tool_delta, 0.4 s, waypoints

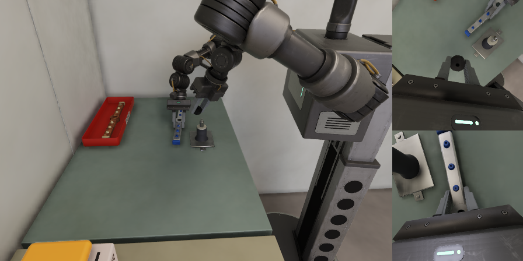R -77 577 1018, -1 87 -49, -100 0 3, 30. L 7 368 767, -40 89 22, 79 20 58, 30. Base. Camera 1442, 0 51 86, 100 -1 0

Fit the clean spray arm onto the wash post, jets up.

R507499490500500500470 L500500500500500500470 B500500500
